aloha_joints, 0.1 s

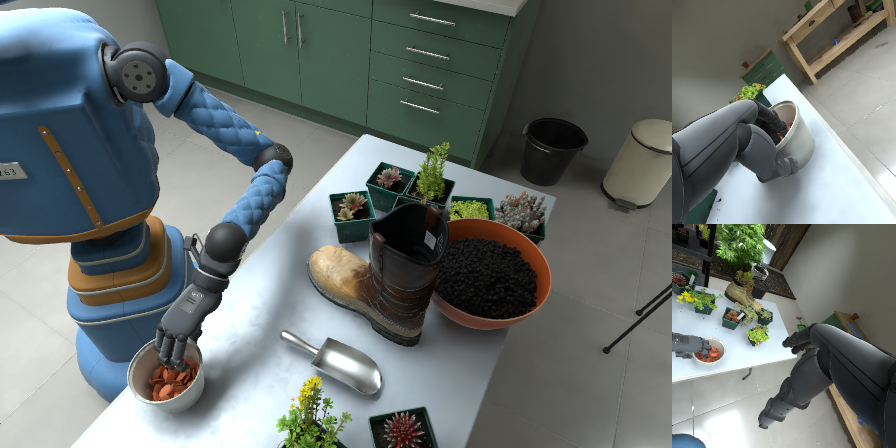R joints 136 8 -74 93 -89 106 -95, 431 31 492, 0 0 -100, 100 0 0, 96, tips 17 -13 122, 29 106 123, 6 107 125, -18 107 121. L joints 24 47 -20 110 67 -55 -20, 529 246 63, 17 -17 -97, -69 69 -24, 32, tips 18 -25 123, 26 -73 124, 6 -75 124, -15 -73 121. Torso joints 284. Camera 989 428 823, -67 16 -73, 25 97 -1
[0.421, 0.824, -0.344, 1.911, 1.166, -0.954, -0.349, 0.34, 0.018, -0.025, 0.123, 0.026, -0.073, 0.124, 0.006, -0.075, 0.124, -0.015, -0.073, 0.121, 2.369, 0.148, -1.296, 1.624, -1.551, 1.846, -1.663, 1.00, 0.017, -0.013, 0.122, 0.029, 0.106, 0.123, 0.006, 0.107, 0.125, -0.018, 0.107, 0.121, 0.284]

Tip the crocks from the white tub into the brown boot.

[0.421, 0.824, -0.343, 1.912, 1.166, -0.955, -0.347, 0.31, 0.017, -0.025, 0.124, 0.026, -0.069, 0.124, 0.006, -0.071, 0.124, -0.015, -0.068, 0.121, 2.369, 0.148, -1.296, 1.624, -1.551, 1.846, -1.663, 1.00, 0.017, -0.013, 0.122, 0.029, 0.106, 0.124, 0.006, 0.107, 0.125, -0.018, 0.107, 0.121, 0.284]
